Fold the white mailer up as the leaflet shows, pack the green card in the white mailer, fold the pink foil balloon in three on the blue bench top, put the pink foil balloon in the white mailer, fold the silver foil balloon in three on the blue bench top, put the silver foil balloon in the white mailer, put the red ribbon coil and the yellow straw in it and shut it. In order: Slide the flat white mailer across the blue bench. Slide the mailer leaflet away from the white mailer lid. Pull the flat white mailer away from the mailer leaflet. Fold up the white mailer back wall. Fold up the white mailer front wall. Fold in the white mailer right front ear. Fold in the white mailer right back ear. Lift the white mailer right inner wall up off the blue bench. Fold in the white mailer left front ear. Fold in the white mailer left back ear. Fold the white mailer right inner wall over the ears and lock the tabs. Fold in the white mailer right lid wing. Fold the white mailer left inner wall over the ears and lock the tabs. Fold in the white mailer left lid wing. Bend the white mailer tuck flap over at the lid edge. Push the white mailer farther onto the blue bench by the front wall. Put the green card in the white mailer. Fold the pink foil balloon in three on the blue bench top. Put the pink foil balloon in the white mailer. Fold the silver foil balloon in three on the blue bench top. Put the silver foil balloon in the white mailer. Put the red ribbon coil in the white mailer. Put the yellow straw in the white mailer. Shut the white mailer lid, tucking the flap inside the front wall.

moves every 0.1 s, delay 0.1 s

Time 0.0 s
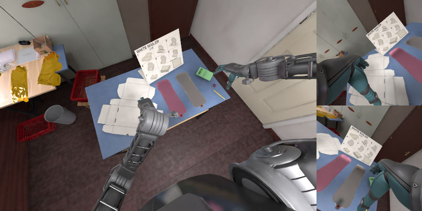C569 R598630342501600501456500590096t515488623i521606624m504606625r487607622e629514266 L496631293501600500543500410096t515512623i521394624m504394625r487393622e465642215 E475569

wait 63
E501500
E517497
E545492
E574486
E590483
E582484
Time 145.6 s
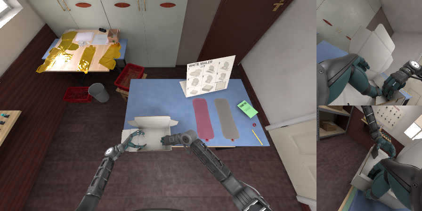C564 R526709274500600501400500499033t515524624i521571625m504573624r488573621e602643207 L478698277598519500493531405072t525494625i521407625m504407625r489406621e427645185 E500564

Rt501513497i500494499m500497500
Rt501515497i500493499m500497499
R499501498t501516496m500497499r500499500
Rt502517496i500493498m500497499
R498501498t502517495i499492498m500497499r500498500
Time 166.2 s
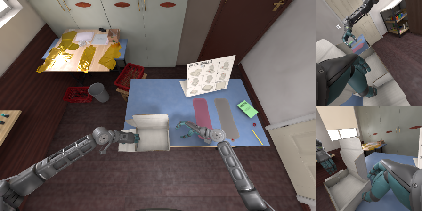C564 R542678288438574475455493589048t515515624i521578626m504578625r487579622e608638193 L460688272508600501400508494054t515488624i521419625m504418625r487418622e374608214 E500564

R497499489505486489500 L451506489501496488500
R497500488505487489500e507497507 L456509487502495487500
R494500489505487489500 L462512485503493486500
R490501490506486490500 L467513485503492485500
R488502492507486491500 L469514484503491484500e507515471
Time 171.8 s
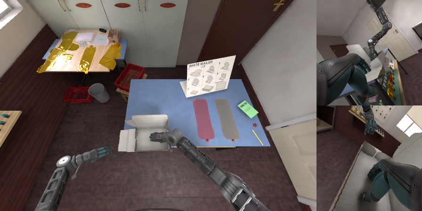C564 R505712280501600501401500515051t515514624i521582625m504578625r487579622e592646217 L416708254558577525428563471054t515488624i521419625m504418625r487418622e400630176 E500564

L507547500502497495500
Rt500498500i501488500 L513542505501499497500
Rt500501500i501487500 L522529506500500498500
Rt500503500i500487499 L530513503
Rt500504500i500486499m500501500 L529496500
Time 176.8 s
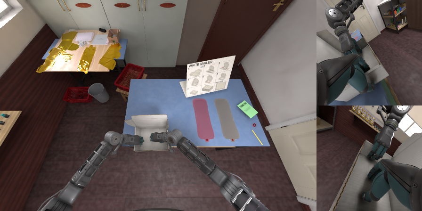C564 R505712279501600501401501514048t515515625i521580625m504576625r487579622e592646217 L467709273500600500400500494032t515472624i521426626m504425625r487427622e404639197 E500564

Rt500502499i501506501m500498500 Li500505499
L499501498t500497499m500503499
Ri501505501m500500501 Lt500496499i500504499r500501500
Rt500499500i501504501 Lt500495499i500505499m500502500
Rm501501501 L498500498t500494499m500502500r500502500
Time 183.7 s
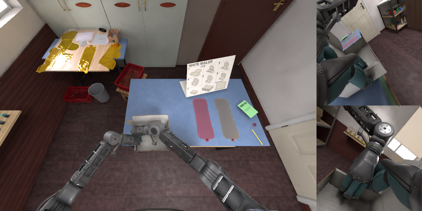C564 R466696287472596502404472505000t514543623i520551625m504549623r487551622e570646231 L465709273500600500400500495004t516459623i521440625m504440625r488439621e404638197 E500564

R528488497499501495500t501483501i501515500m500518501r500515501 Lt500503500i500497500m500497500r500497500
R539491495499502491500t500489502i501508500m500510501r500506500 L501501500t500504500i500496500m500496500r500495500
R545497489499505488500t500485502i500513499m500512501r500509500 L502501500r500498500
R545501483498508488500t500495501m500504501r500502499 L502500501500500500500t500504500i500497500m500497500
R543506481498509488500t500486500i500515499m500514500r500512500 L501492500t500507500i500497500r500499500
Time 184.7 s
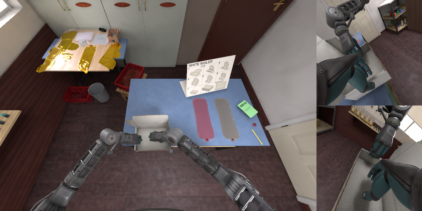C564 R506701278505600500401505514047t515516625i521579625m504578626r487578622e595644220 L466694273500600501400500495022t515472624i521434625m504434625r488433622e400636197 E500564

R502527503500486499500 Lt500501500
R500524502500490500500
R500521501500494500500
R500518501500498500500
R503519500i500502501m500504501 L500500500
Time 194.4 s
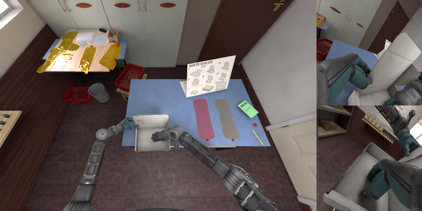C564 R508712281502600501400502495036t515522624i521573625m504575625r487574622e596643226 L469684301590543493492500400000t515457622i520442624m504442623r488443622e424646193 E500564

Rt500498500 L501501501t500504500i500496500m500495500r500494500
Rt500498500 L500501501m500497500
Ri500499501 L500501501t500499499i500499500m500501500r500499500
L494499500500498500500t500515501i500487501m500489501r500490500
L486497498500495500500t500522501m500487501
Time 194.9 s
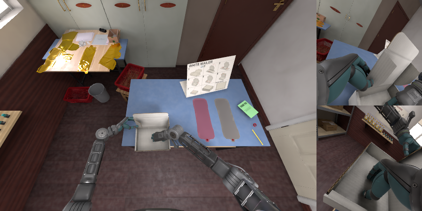C564 R508712281501600501400501495036t515521624i521572625m504574625r487574622e596643226 L469684302590543492491500400010t515463622i520438624m504438623r488437622e423646194 E500564

Rt500498501i500500501 L479495496500493500500t501524501i501489501m500487502r500490500
Rt500497501 L476494495500492499500t500512501m500494501r500493500
L473493493500493499500t500502501i501498500
L470493490500495500500t500497501
Ri500500501m500497500 L470490489501497502500t500509500i500487500m500487500r500487500
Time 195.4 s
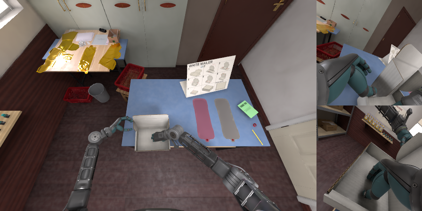C564 R508712281501600501400501495036t515522624i521572625m504574625r487574622e596643225 L457681301590542503503500400046t515486624i521425626m504424625r488424622e421645188 E500564

Rt500496500i500501501 L475487491501500506500
L485483498501502511500
L497480506501502515500
Rt500496500m501497500 L505479510501502517500
Ri500502501 L507479512502503518500
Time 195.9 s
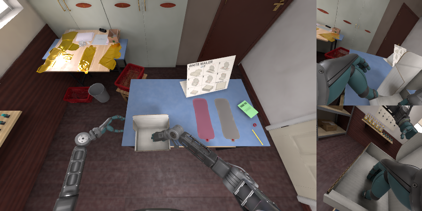C564 R508712281501600501400501495038t515520624i521572625m504574625r487574622e596643225 L446673300583556504504502400067t515494624i521412626m504412625r488412622e413640184 E500564

L506478512502503518500
Rt500498501 L506478512502503518500
Rt500499501m499498501 L506479511502502518500
L507479511502502518500
Rm499499500 L509478510502502518500
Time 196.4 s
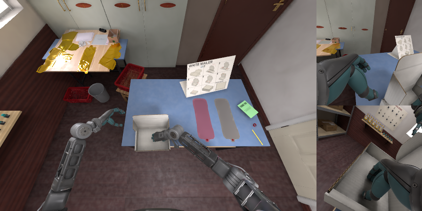C564 R509712281501600501400501495039t515519624i521574625m505572625r487574622e596643225 L448662307560580503497506400068t515495624i521412626m504412625r488412622e404638192 E500564

L511477508502501518500
Rt501499500 L517476503503499517500
Rm500501500 L524475498503497517500e510507521
Rt501499500 L531474494504495516500
L535472492504493516500
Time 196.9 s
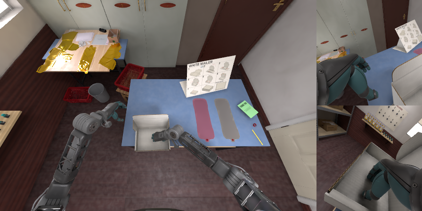C564 R509712281501600501400501495038t515519625i521574625m504571625r487574622e596643226 L454650310531595507495509401068t515495624i521412626m504412625r488412622e403638204 E500564

Rt500499500 L537471490504492516500
Ri500499501m500501500 L537472490505492516500
Rm500502501 L538484490504494512500
Rt501499500 L540502490502497507500
L531511491501499504500
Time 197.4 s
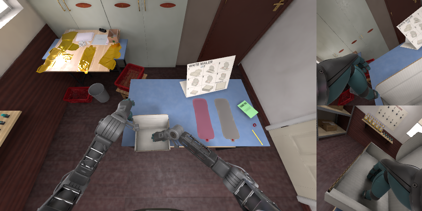C564 R509712281501600500400501495038t515520624i521574625m504572625r487574622e596643225 L472636306502598517505517402068t515495624i521412626m504412625r488412622e416643221 E500564

L515507495
Ri499498501
Rt500500501 L500501499
Ri499498501m500502501
hold
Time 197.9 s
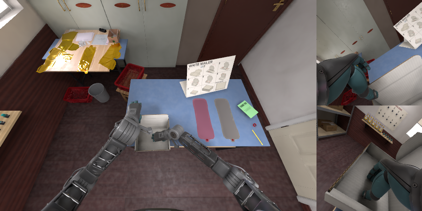C564 R509712281501600501400501495038t515520624i521574625m504572625r487574622e596643225 L480639305498598518505518402068t515495624i521412626m504412625r488412622e421644223 E500564

Ri500497501m500503500 L500503498t500493500i500504500m500505500r500504500
L501512497499500500500
Rt500500499 L501521496498500500500i500505500m500505500r500505500
Rm499500500 L501525496498500500500t500496500i500505500m500505500r500505500
Ri499497500m500499500 L501525496498500500500i500505500m500504500r500505500
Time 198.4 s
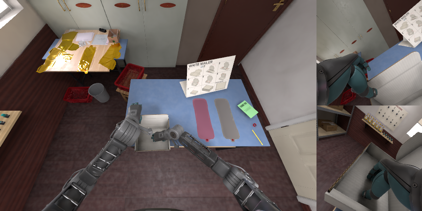C564 R509712281501600500400501495039t515520625i521574626m504575625r487574622e596643226 L480643304498599517505517402058t515489624i521416626m504416625r488415622e421645220 E500564

Rm500498500 L501524496t500497500i500501500m500501500
L501523496499500499500t501489499i500505499m500502499r500505500
L501514498t500490500i500511500m500512500r500511500
Rm501498500 L501506501501500500500t500490500i500512500r500512500
L501501503502500500500t499491501i500511501m500511501r500512500
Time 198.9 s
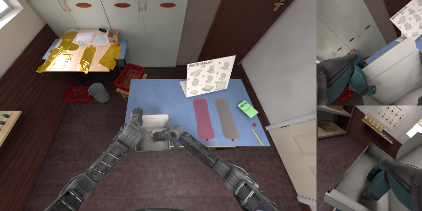C564 R509712281500600500400500495038t515520624i521573625m504574625r487574622e596643225 L480655303499599515505515401041t516479624i521424625m504422625r488424622e419645214 E500564

Rt500500501 L501501503502500500500t500492501i500512500m500512500r500512500
Ri500497501 L501501503502500500500t500491500i500508500m500511500r500506500
L501501503503500500500t500496500i500507500m500506500r500506500e496499503
L501501503t500495500m500503500e496499502
Ri500497500 L500501503502500500500t500493498i500505498m500502499r500507500
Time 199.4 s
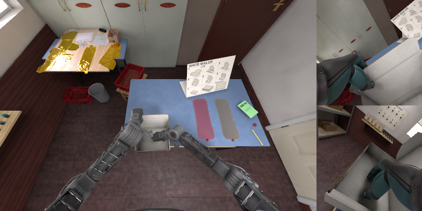C564 R509712281501600500400501495037t515521625i521574626m504573625r487574622e596643226 L480655305499598519505519402013t515468625i521439626m504440626r488439622e418645215 E500564

Rm500501500 L501501503502500500500t501486495i500508497m500504498
Rt500499500 L501502502502500500500t500499500i500500499m500501500r500499499
L500501503502500500500i500497501
Rm499501500 L500501503502500500500t500502501i500498501r500502499
Rt500498500 L501501503502500500500t500501500i500499501m500499500r500499500
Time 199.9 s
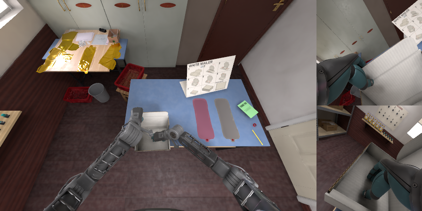C564 R509712281501600500400501495037t515521625i521574625m504573625r487574622e596643226 L480655308499597523505523403006t515464624i521443624m504442625r488442621e417644215 E500564

L501502503503500500500
Ri501496501 L501504506507500500500
Rm500501501 L500506510511500501500
L500509514514500501500
L500511516517500501500t500499500
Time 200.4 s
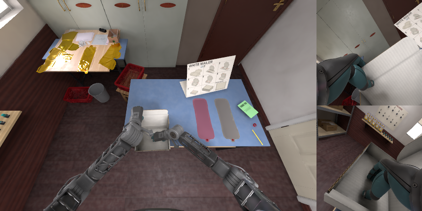C564 R509712281501600501400501495038t515520624i521573625m504573625r487574622e596643226 L480656312498594533505533406009t515466624i521442625m504442625r488442621e416644213 E500564

L500514516518500501500
Ri500496501 L499516515518500501500t500497500
L499520515519500501500e501501492
L499523514519500501500t500497500i500504499
Rt499499500i499497500 L499525514519500501500t499498500
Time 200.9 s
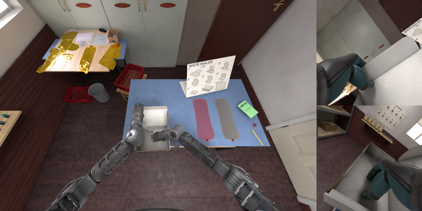C564 R508712281501600500400501495038t516520624i522573626m504573625r487574622e596643225 L479661322496579561505561421009t515465624i521439626m504442625r488441621e416644209 E500564

L500525513519500501500i500505499
L500527511519501501500t499502501
L500528510518501501500t498504501
Rm501501501 L500529510518500501500t498505502i499504499
L500526508517500501500t498507502m501502500r500503499
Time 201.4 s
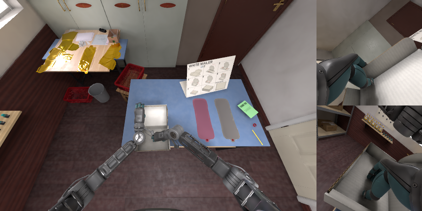C564 R509712281501600500400501495038t515520624i521573625m504573625r487574622e596643225 L478671331495555583503584445004t516460623i522440626m504440626r488439622e421646212 E500564

Rt499499501 L500517503511501501500t498508501i499505498m501502499
Ri499496501 Lt498507501m501502499
Lt498508501m500501499
hold
Lt498508502i500503499r500502500
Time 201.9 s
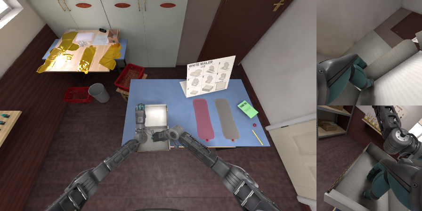C564 R509712281501600501400501495038t515520625i521573626m504573625r487574622e596643225 L478677334495540591501591460005t515462624i521442625m505442625r487441622e424646219 E500564

Rt499499500
L501499494498499500500t498509502i500501500m500499501r500501500
L501484483492499499500r500500499
Rt498499499i499497500 L502470471486500499500t498511501i500498500m500497500r500498499
Rm500501500 L503464461486500499500t499510501r500498499
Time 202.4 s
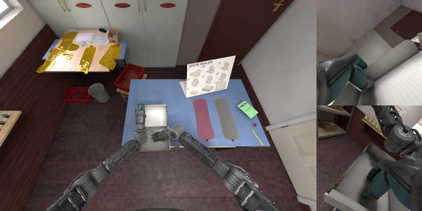C564 R509712281501600500400501495038t515521625i521573626m504573626r487574622e596643225 L478674332495545589502589455009t515466625i521442625m504441626r487441622e422646215 E500564

L503466457489500500500t500509500i501496499m500496499r500496499
Rt499499500m500502500 L504473453492500500500t501500499i501497499m500496499r500497499
L504479450t501496499i501497499r500497499
Ri500497500 L504487447503500500500t501495499e484490469
L503494448509500500500t501504500i500492500m500493501r500493500
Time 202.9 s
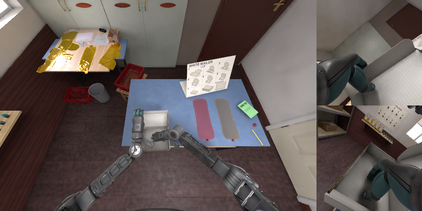C564 R509712281500600500400500495038t514520624i520573625m504574625r487574622e596643225 L480658310496560580503580440024t514474625i522436625m504435625r487435621e416644194 E500564

Rt500499500 L502497468506500500500i499491500m500494501r500494501
L502496490500500500500i499492500
L501495503497500500500i499498501
Rt500500501m499501501 L501494502496500499500m500499500r500499500
L501487496494500499500t500501500
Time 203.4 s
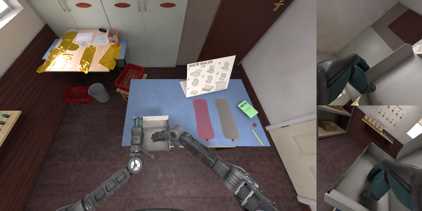C564 R509712281501600501400501495039t514520624i521573625m504574625r487574622e596643225 L480655297495555583502583445035t515478625i521426625m504428626r487428622e411641187 E500564

Rt501500501i500496501 L501482489492500500500i500501500
L499494482489500500500
Ri501496501m500500501 L496512477487501500500
L493528473487502500500
Rt501499500m500500501 L490536473486503500500
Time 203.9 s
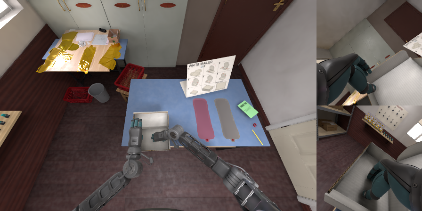C564 R509712281501600501400501495038t515521625i521574625m504574625r487574622e596643226 L479652291496569573502573431036t515478625i521427626m504428626r487427622e410638181 E500564

L485536476485504500500
L477532482484505500500e468479500
L468527489484506501500e458473510
L461523495484507502500
Ri500496501 L457521497484508502500
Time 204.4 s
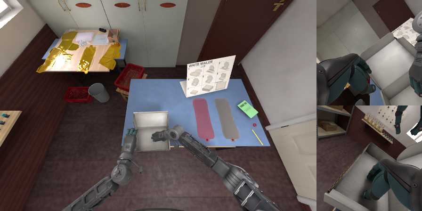C564 R509712281501600501400501495038t515520624i521573625m504573625r487574622e596643226 L469670280501586551496551414036t515478625i521427626m504428626r487427622e395628178 E500564

L457520498483508501500
L457521498483508502500
L461519498485507502500
Ri500497500 L476512498490504501500
L492505498
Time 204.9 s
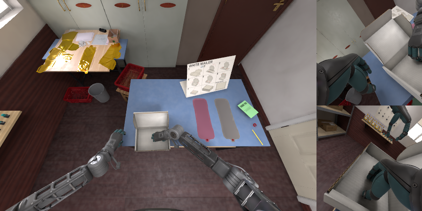C564 R508712281500600501400500495038t515520624i521573626m504573626r487574622e596643225 L446682278504597524481524405036t515478625i521427626m504428626r487427622e373605191 E500564

hold
hold
Ri499497500
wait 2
Rt501500500 L502500499
hold
L502501498
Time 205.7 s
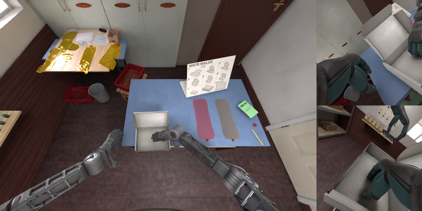C564 R508712281501600501400501495038t515520624i521573625m504573625r487574622e596643226 L444683278504598521480521404036t515478625i521427626m504428626r487427622e372602193 E500564

Rm500501501
Ri500498501
R510515494 L507496503498500500500t500494500i500506500m500506500r500505500
R511504494t501501501 L518488510494501501500
R510490495t500488500i500511500m500513500r500512500 L527482515491503502500t500494500i500506500m500506500r500505500
R506474496t500486500i500514500m500518499r500513500 L530480516489503503500t500494500i500506500m500506500r500505500
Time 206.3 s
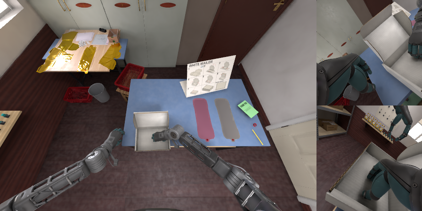C564 R510711280502600501400502495040t516520624i520575626m504575626r487574622e597642225 L447680280503599517479517404028t515475625i521432626m504432626r487431622e372605196 E500564

R499460499i500514499m500513499r500512500 L523484513491503502500t500495499i500503499m500502499r500505500
R498456498500499499500i500506499m500503499 L511492507t501487496i500507498m500504498
R494465487500496500500i500500499 Lt500496499i500503499m500502499
R487482472500493502500 Lt501493498i500505499m500503499
R481495461499491502500e497505487 L499501500t501491497i500506498m500504499
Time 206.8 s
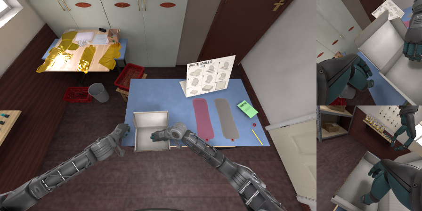C564 R510693277505600501400505493066t515506624i521588625m504588625r487587622e601640227 L456674285501600505475505403009t516463622i521440624m504438624r487437622e376613205 E500564

R479500456499490502500 Lt500505501i500496501m500498501
R479503456499490502500 Li500496502m500498502
R480507459500490502500 Lt499510503m500498501
R483517470500492502500
R488531484500495501500
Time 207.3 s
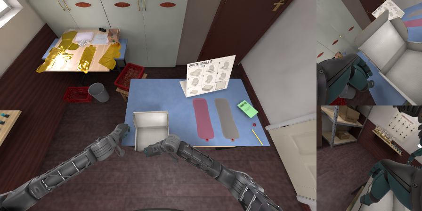C564 R500693255501600501403502475066t515506624i521587625m504588625r487588622e599642220 L456674285501600505475505403015t515467624i521438625m504437625r487437621e376612205 E500564

R494536498
R496530507
R497519514500501501500
R498509519
R499502522500501500500
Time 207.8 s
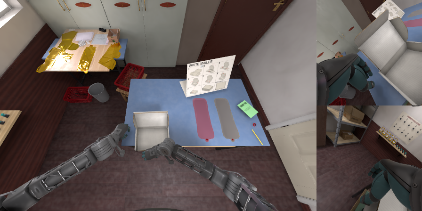C564 R496708254500600501404500471066t516506624i521587625m504588625r487588622e594644220 L456674285501600505475505403016t515469624i521438626m504438625r487437621e376612205 E500564

R499500523500502500500
R499500521
R499501521500501500500
R499501522500501500500t499500500
R498500522500502500500
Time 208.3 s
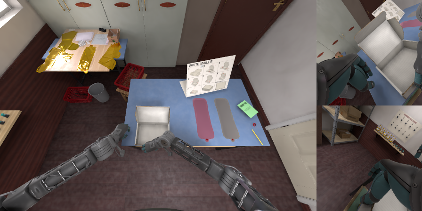C564 R495708265500600500404500473066t516506624i521587625m504588625r487588622e590644226 L456674284501600505475505403016t515469624i521438626m504438625r487437621e376612205 E500564

R500493511500503500500
R503481492500504500500
R509475484500507500500e517500481
R515478490500513500500
R518483498500517500500
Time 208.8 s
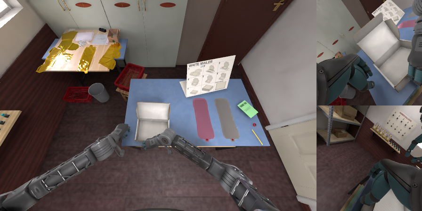C564 R496702267500600500402500480066t515506624i521587625m504588625r487588622e592644225 L456674285501600505475505403016t515469624i521438626m504438625r487437621e376612205 E500564

R519485501500519500500
R519485501500519500500
R519485501500519500500
R520485502500518500500
R521486502500518500500
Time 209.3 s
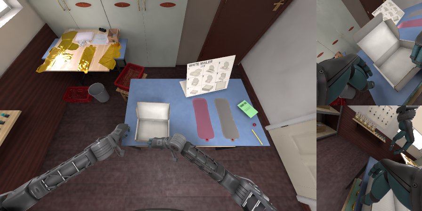C564 R506693267500600500401500514066t515506624i521587625m504588625r487588622e602642213 L456674285501600505475505403016t515469624i521438626m504438625r487437621e376612205 E500564

R522487504500518500500t500512500i500487500m500488500r500489500
R525489507500518500500
R527490510501519500500t500511500i500488500m500488500r500488500
R528491511501519500500t500510500i500488500m500488500r500488500
R529491510501518501500t500509500i500489500m500488500r500487500
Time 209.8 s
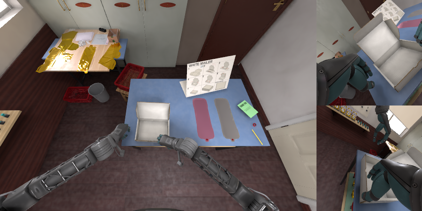C564 R519686270499600501412499547044t515517625i521575625m504576625r487577622e609639202 L456674285501600505475505403016t515469624i521438626m504438625r487437621e376612205 E500564

R530491511501518501500t500510500i500490500m500489500r500492500
R530491512501518500500t500509500m500495500r500494499
R529492512500518500500t500504500m500497500
R528492511500519501500m500499500e497497480
R529491511501519501500t500505498i500497499m500498499r500499500e494498480
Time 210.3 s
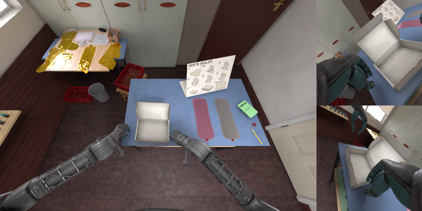C564 R534681276499600502432497573018t515529625i521562625m504563625r487564621e613635192 L456674285501600505475505403016t515469624i521438626m504438625r487437621e376612205 E500564

R529491511501518500500t500502500i501500500m501500500
R529491512501518500500i500501500
R529491512501518500500m500500501
R529492511501519500500
R523494509501515500500
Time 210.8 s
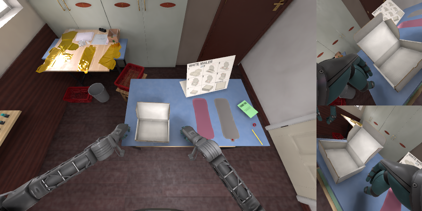C564 R550676283498600504461495592016t515531625i521562625m504563625r487563621e610635183 L456674285501600505475505403016t515469624i521438626m504438625r487437621e376613205 E500564

R511497504
hold
R500500500
R499500500500500500500
hold
R500500500
